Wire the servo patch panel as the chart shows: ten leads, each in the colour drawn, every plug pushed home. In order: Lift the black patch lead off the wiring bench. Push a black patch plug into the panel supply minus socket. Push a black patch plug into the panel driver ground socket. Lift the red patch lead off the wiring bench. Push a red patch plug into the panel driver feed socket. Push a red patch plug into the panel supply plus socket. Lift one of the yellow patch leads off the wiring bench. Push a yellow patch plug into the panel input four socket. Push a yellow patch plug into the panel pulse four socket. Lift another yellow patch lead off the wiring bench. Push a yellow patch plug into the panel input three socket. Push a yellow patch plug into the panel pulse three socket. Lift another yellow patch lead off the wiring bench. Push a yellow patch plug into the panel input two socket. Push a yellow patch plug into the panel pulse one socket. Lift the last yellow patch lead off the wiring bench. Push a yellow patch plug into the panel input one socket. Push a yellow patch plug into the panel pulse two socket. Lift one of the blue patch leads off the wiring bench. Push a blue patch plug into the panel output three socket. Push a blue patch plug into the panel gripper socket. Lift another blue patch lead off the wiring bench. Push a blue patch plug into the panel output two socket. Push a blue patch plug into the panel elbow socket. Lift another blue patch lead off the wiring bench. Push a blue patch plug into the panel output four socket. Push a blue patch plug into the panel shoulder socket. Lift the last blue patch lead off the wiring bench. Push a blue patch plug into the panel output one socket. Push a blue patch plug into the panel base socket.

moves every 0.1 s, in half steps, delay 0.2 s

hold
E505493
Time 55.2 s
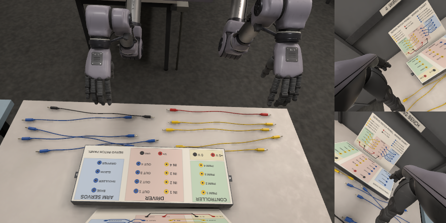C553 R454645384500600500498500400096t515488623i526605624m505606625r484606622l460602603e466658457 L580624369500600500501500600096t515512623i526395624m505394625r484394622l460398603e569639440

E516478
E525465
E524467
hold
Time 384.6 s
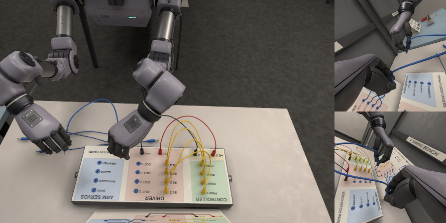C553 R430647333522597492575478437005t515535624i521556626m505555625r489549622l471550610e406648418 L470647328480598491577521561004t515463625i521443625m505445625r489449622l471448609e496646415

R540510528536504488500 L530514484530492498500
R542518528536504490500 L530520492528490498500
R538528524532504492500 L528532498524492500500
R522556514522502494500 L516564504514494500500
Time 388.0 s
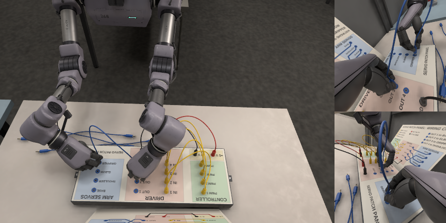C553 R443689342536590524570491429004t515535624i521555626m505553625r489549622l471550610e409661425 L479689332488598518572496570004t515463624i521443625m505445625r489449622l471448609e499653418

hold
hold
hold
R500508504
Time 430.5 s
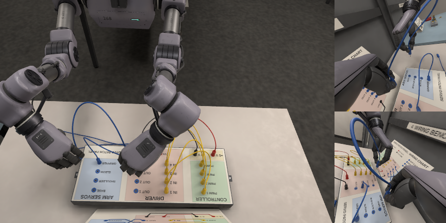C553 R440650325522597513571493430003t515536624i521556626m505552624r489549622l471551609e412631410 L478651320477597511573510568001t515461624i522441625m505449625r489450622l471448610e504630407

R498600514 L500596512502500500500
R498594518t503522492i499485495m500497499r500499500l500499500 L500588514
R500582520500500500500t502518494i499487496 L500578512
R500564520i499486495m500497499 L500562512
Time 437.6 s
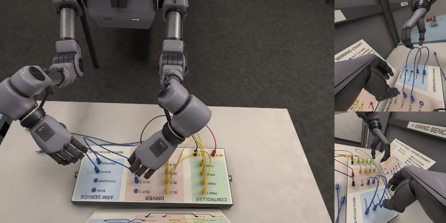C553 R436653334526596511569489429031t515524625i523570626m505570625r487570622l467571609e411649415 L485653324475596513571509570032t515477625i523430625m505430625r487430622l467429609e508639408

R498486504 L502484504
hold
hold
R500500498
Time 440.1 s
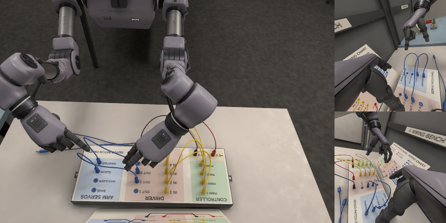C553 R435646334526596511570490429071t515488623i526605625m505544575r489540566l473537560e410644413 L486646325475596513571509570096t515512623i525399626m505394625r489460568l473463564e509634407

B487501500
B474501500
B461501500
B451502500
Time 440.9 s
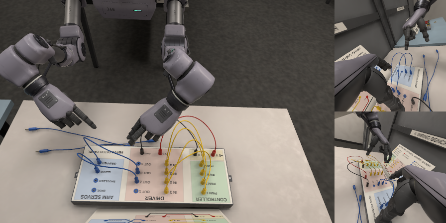C553 R437646356526596511570490429071t515488623i526605625m505544575r489540566l473537560e412644435 L488646347475596513571509570096t515512623i525399626m505393626r489460566l473462560e511634429

R498498498 B448502500
B457502500
B466502500
B479501500
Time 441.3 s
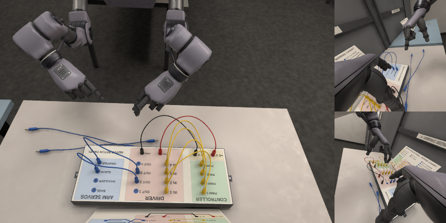C553 R438646383526596512570490429071t515488623i526605625m505544575r489540566l473537560e413644461 L489646374475596513571509570096t515512623i525399626m505393626r489460566l473462560e512634455

L500498496
hold
hold
hold
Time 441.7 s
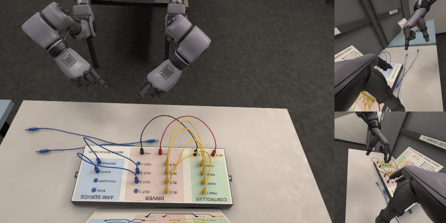C553 R439646394526596512570490429071t515488623i526605625m505544575r489540566l473537560e414644471 L490647385475596513571509570096t515512623i525399626m505393626r489460566l473462560e513634466

hold
hold
hold
R494506498502504502500t500506501i500498500 L500502500t500498501i500499500m500502500
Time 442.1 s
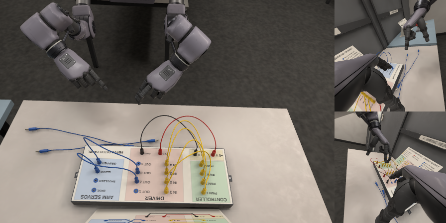C553 R439646392526596511570490429071t515488623i526605625m505544575r489540566l473537560e414644471 L490646383475596513571509570096t515512623i525399626m505393626r489460566l473462560e513634465

R486514498502510504500t500510501i500495501 L498506500t500495502i500503500m500506500
R472524494504518506500t499512501i499492501 L496512500t500492502i499506500m500509500
R458534490506524508500t499511499i499491501 L494516500t500490501i499509500m500510500
R448542491508530510500t500511493i499490500 L492520500502502500500t500490500i499509499m500511500
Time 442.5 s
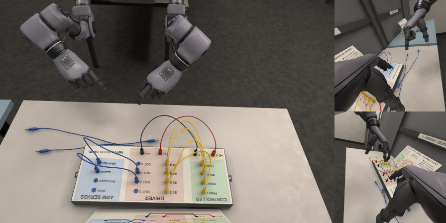C553 R438647392525596511567491426064t516494624i526602625m505544575r489540566l473537560e414645471 L490647383475596513571509570096t515510624i525400626m505396625r489460566l473462560e513634465

R444544493508534512500t500511489i499490495 L492522500t500491499i499509499m500511499
R442546493506534512500t500510486i499490491 L494522500t500491500i499509500m500511500
R438546495506534514500t500509490i499490487 L492524502500500498500t500491500i499509500m500511500
R432548497504534514500t500510495i499491489 L490526502t500490500i499510500m500511500
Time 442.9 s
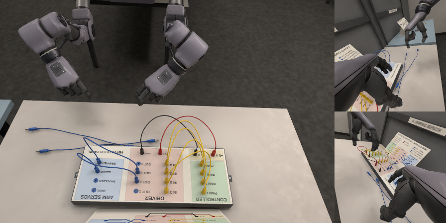C553 R427656390521597512550500413042t515509618i524589625m505544575r489540566l473537560e412650473 L488651383475596514572508569071t515497625i524412625m505410625r489460566l473462560e512636466

R430546495502534512500t500510498i499491493 L490530500502502500500t500490500i499511500m500511500
R428546497502534512500t500506499i499490497 L490532502t500490500i500505500m500507500
R422548497500534514500t500503500i499493499 L488534502502502500500t500491500i500505500m500505500
R416546499496532516500i499495500 L486540504502502498500t500499500m500502500
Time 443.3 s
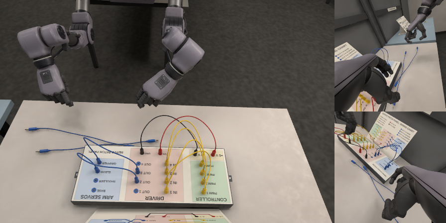C553 R412666389515598511525507403023t515522609i524576611m505544575r489540566l473537560e408656476 L487657383476596515572507569047t515486625i523424625m505424625r489460566l473462560e511639466

R408546499494532516500i499496500 L484546504t501489497i499510498m500507498r500500498l500500498
R406542497490528514500 L484550506502502500500t500498500i500502500m500502500r500500499l500501500
R406540495488522514500t500502500 L482552508502502500500t500494499i500502500m500502500l500501500
R408548491490514512500t500499499i500499499 L482554508502502498500t501488498i500504499m500505499r500500498l500499498
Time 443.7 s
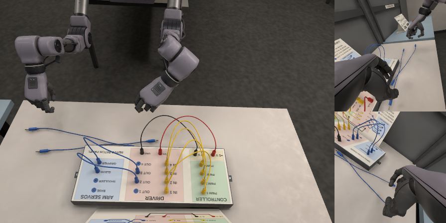C553 R393676388507600506499506400016t515525609i523567610m505544575r489540566l473537560e403663480 L484665384477596517573506568033t515478624i522431625m505430625r489460566l473462559e509643468

R418558491494508508500t501504498i500495498m500500498r500500498l500500499 L482552508502502498500t500502500i500498500m500499500r500500501l500499500
R432566493t500501500i500499500m500500499r500501500l500500499 L484544506502502498500
R446568495500498500500t500501500i500499500r500501500 L488536506t499508502m500496501
R464554498500498498500t500500501i500502501m500500501r500500501l500500501 L492524506502502500500
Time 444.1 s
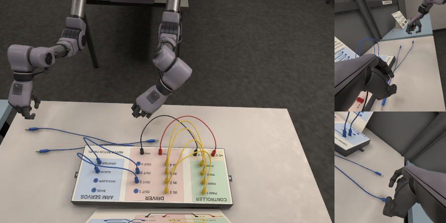C553 R373687387499600500487499401013t515526608i522564609m505544574r489540566l473537560e393668484 L480677386478596519574504567019t516468623i522435624m505434624r489460564l473462558e506648470

R478532500500498498500l500500501 L496514504
R492516500 L498506500
hold
L500500500
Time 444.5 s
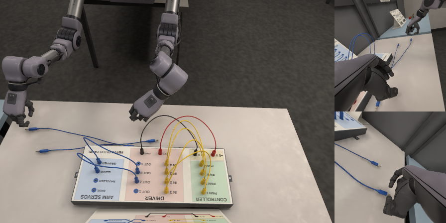C553 R364699386500600500488500401012t516527608i522564609m505544574r489540566l473537560e387669486 L478683387479596520575503566031t515476625i523430625m505430625r489460566l473462559e505650471

hold
hold
hold
hold
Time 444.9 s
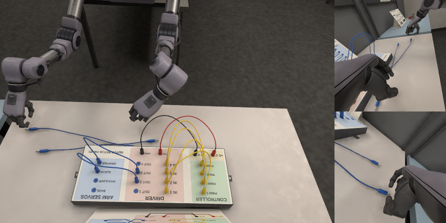C553 R363699386500600500488500401012t516527609i522565609m505544574r489540566l473537560e387669486 L478683387479596520575503566031t515476625i523430625m505430625r489460566l473462559e505650471

R500500498
L500500498
hold
R500500498
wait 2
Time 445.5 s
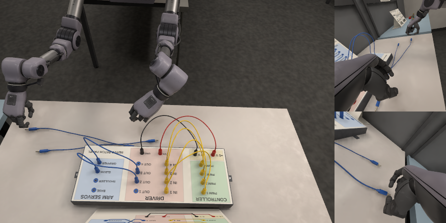C553 R363699386500600500488500401012t516527609i522565609m505544574r489540566l473537560e387669486 L478683387479596520575503566031t515476625i523430625m505430625r489460566l473462559e505650471

R500504498500502500500
R500508496
R502514490500502500500
R504522486500502500500
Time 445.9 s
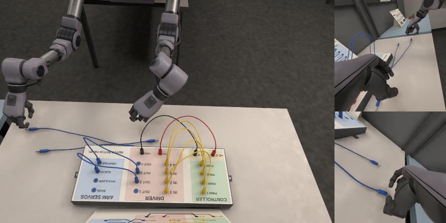C553 R363700386500600500488500401012t516527609i522565609m505544574r489540566l473537560e387669485 L478683387479596520575503566031t515476625i523430625m505430625r489460566l473462559e505650471

R504528488500502500500
R504530490
R502530494498502500500
R500528498
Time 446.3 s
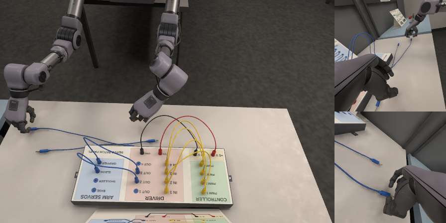C553 R364705383500600500486500401012t516527609i522565609m505544574r489540566l473537560e389667484 L478683387479596520575503566031t515476625i523430625m505430625r489460566l473462559e505650471

R500522502
R500512500500500500500
hold
R500500500
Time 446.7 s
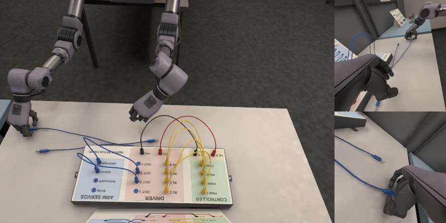C553 R364710383500600499485499401012t516527609i522565609m505544574r489540566l473537560e389668484 L478683387479596520575503566031t515476625i523430625m505430625r489460566l473462559e505650471

Rt500502500i500499500
Rt500505500i500495500
Rt500505500
Ri500495500
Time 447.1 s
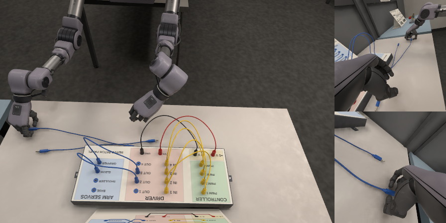C553 R364710383500600499485499401011t516528608i522564609m505544574r489540566l473537560e389668484 L478683387479596520575503566031t515476625i523430625m505430625r489460566l473462559e505650471

Rt500502500i500495500
Rt500502500i500495500
Rt500503500i500495500
Rt500502498i500497498m500500499l500500499
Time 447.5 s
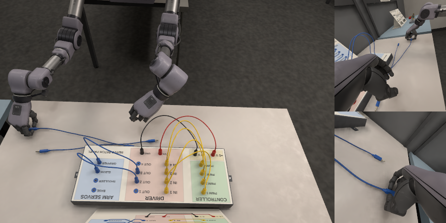C553 R364710383500600499485499401003t516533609i522558610m505544574r489540566l473537560e389668484 L478683387479596520575503566031t515476625i523430625m505430625r489460566l473462559e505650471

R500500500t501503497m500500498r500500498l500500498
R498488502t501505497i500495497m500500497
R498470502t501505499r500500497l500500498
R502442498m500500498
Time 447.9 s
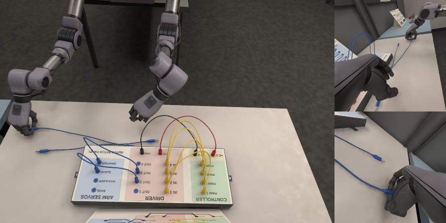C553 R364710383500600500485500401001t516534607i522556609m505544573r489540565l473538558e389668484 L478683387479596520575503566031t515476625i523430625m505430625r489460566l473462559e505650471

R508418496498498498500t501506498i500494497m500500498l500501498
R522402496494494496500r500501498
R534400498490490494500t501507497i500493496
R546400501488486490500 L500502500
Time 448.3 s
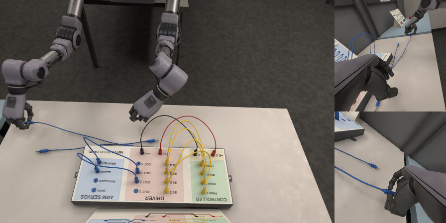C553 R365698382500600498486499401001t516534608i522556609m505544571r489540563l473538557e389666483 L478683387479596520575503566031t515476625i523430625m505430625r489460566l473462559e505650471

R550406505486484490500t501509496i499491495m500500498r500500499l500500499 L500502500
R554406507486482490500 L498502500
R558408513486480490500
R558412517486478490500t501511496i499490494m500500499r500500499l500500499
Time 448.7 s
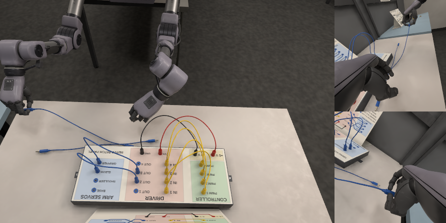C553 R376674382507599488497488401000t515534608i522555610m505544569r488541561l473538555e390665482 L478683387479596520575503566031t515476625i523430625m505430625r489460566l473462559e505650471

R560414521484476490500 L500502500
R562414527484474492500t502512495i499488493m500500499
R562418533484474494500 L498502500
R564418537482472494500t502513493i499487491m500500499r500501499l500501499
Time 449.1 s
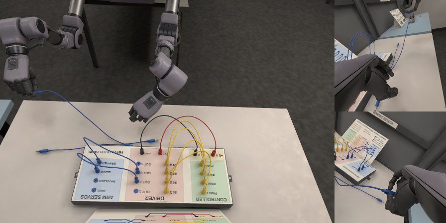C553 R389654386516596478512476404000t515535609i522555610m505544567r488541560l473538554e392664481 L478684387479596520575503566031t515476625i523430625m505430625r489460566l473462559e505650471

R562422539482470496500 L498502500
R564420541480470498500t503514492i499486490m500500499r500501498l500501499 L498504500
R566422537480472500500 L498506498
R568426519482474500500t503515492i499485489m500501498l500500499 L494514496
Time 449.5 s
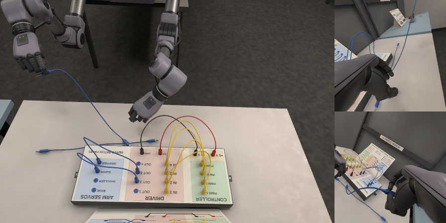C553 R401639393522593470528464411000t515535608i522555610m505544566r488542559l473539553e395663480 L477684387479596520575503566031t515476625i523430625m505430625r489460566l473462559e505650471

R566434497484478498500 L488520494
R558444481488486496500t503517491i499483488r500500499 L486520494
R552456473492490496500 L488518496
R546466471496494496500 L492516498
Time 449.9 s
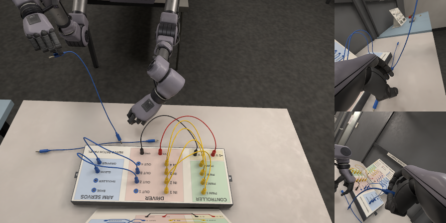C553 R418621396529587461545451425000t515535608i522555610m505545564r488542558l472539552e402658476 L475688386479596521575503566031t515476625i523430625m505430625r489460566l473462559e504649470

R540472474498496496500t504518490i499482487m500500499l500501499 L494514498
R536476476498496498500 L494512498
R534480478498496500500 L492512498
R534482478 L494510498
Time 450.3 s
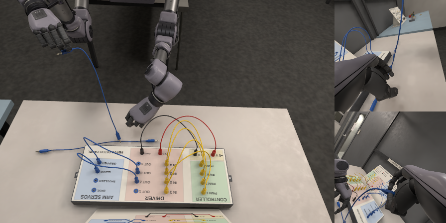C553 R427614391533586460547449428000t515535608i522555610m505545564r488542557l472540552e409650473 L474691386479596520575503566031t515476625i523430625m505430625r489460566l473462559e503648470

R534484478498498498500i499482486m500500499r500501499l500500499 L494510500
R534486480498498498500 L496510500
R530488482498498500500 L496510500
R522492488 L496506500
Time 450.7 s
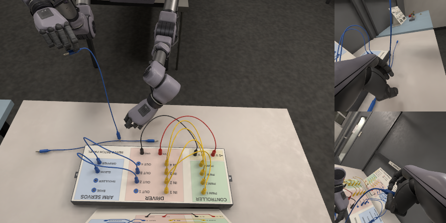C553 R435610385535585460549447430000t515535608i522555610m505545563r488543556l472540551e414644471 L472693385479596520575503566031t515476625i523430625m505430625r489460566l473462559e502647470

R512494492 L498504500
R506498496 L498502500
hold
R500500500
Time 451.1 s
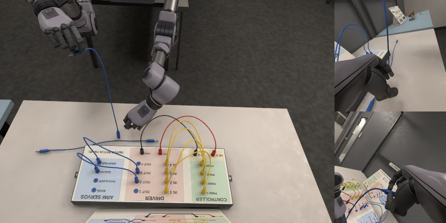C553 R439608383535585460549447431000t515535608i522555610m505545563r488543556l472540551e417640470 L472695386479596520575503566031t515476625i523430625m505430625r489460566l473462559e502647470

hold
hold
hold
hold
